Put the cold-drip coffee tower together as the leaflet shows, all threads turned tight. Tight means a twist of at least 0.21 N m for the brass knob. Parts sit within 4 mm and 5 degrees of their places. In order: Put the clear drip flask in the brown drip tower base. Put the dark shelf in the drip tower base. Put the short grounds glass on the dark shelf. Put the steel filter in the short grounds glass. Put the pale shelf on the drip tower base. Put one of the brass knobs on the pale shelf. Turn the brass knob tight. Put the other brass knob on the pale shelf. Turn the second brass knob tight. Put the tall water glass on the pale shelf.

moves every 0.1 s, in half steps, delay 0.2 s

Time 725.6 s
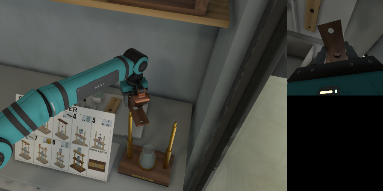C543 R498674428499600500592500540057

R509384415498456499500
R509384413498458499500
R510388410498458499500
R512392405500454500500
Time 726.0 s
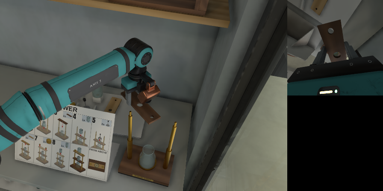C543 R500655414500600500578500563057

R514400399500450500500
R517412393500444500500
R521440387500440500500
R522468390500440500500
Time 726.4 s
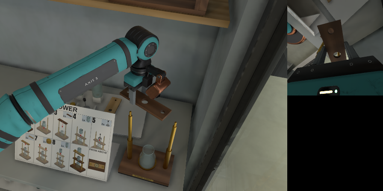C543 R503638398500600500558500581057

R516502419499456498500
R509524455499474498500
R501528485
R498518494
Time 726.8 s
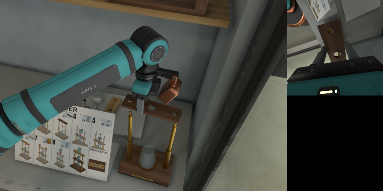C543 R507634382499600501531500595057

R497506497
hold
hold
hold
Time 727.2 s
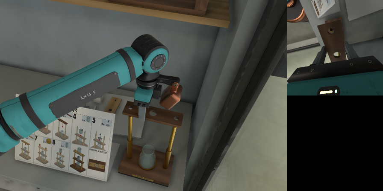C543 R507637380500600500528500596057

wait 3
R496506501
R496514501
R496526501
R498530499
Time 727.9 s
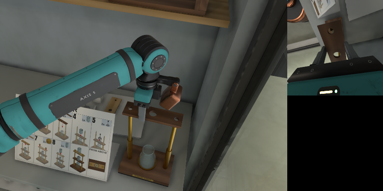C543 R507638381500600500528500596057

R498528499
R498522499
R498518499
R498514499
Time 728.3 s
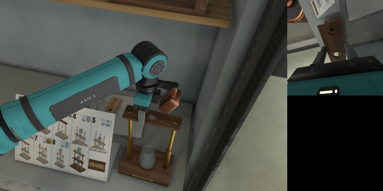C543 R507643381500600500528500596057

R498508499
hold
hold
hold
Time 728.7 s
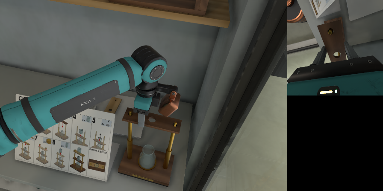C543 R507646381500600500528500596057

E501500
E515500
E542500
E576500
E608500
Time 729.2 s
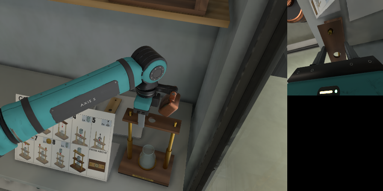C543 R507646381500600500528500596057

E632500
E645500
E646500
E634500
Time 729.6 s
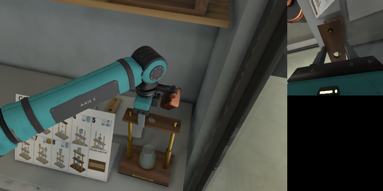C543 R507646381500600500528500596057

E612500
E579500
E545500
hold
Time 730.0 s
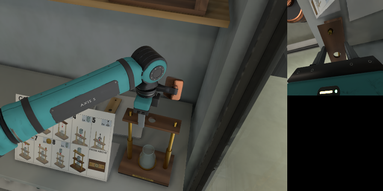C543 R507646381500600500528500596057

hold
hold
hold
hold
